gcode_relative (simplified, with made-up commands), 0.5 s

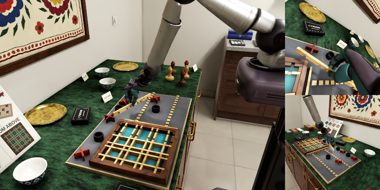R 613 -29 107, 1 0 -100, 92 -39 1, 3, tips 15 38 124, 24 56 126, 6 56 125, -10 42 56, -21 40 55. Base. Camera 255 861 643, 28 -84 -46, -95 -32 -1

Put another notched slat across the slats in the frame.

G91 G1 X-30.5 Y50.6 Z-0.3 A-0.7 B-0.6 C-21.0 S0.0
